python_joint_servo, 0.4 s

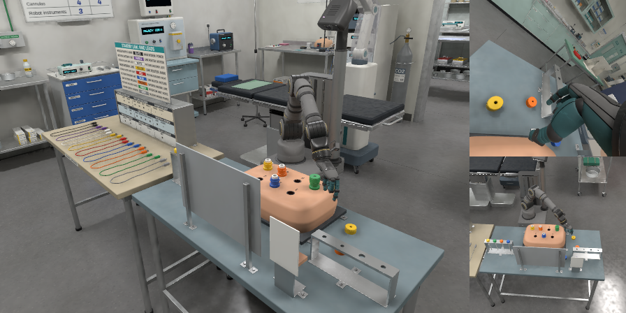R joints -52 22 -2 91 12 32 -18, 373 428 163, -1 -1 -100, 50 87 -1, 37, tips 12 5 104, 12 73 105, 6 36 62. Torso joints 472. Base. Camera 1272 984 757, -60 -69 -40, -74 67 -4
arm.servo_j([-0.903, 0.387, -0.027, 1.586, 0.211, 0.551, -0.312])
arm.gripper.move(0.037)
arm.move_thumb(0.012, 0.005, 0.104)
arm.move_index(0.012, 0.073, 0.105)
arm.move_middle(0.006, 0.036, 0.062)
torso.move(0.472)
base.move(0.000, 0.000, 0.000)

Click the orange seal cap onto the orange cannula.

arm.servo_j([-0.951, 0.862, -0.075, 1.055, 0.243, 0.589, -0.284])
